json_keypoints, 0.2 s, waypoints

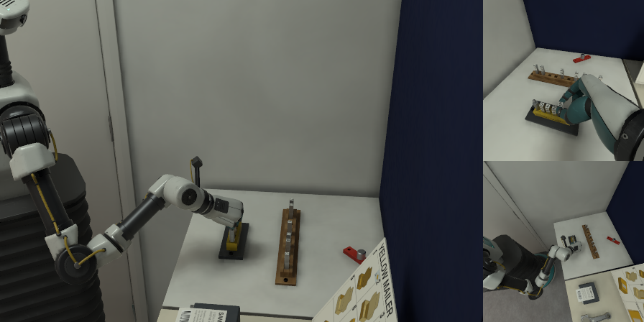R 508 -313 109, 34 48 -81, 82 -57 0, 2, tips 15 34 124, 16 56 125, 6 45 63, -10 43 56, -22 42 51. Base. Camera -86 -1623 1081, 38 79 -48, 90 -44 -1
{"arm": {"points": [467.5, -370.6, 205.9, 498.8, -306.6, 108.7, 516.8, -319.0, 108.8], "thumb": [14.8, 33.9, 123.9], "index": [16.0, 56.4, 125.1], "middle": [6.5, 45.1, 62.9], "ring": [-10.0, 43.1, 55.9], "little": [-21.8, 41.8, 51.0]}, "base": [0.0, 0.0, 0.000]}

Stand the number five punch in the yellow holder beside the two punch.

{"arm": {"points": [468.7, -371.0, 205.2, 500.6, -307.5, 108.0, 517.2, -318.9, 108.1], "thumb": [15.2, 42.1, 121.8], "index": [17.2, 48.2, 122.4], "middle": [6.4, 45.1, 62.7], "ring": [-10.2, 43.4, 55.7], "little": [-21.3, 41.1, 50.9]}}
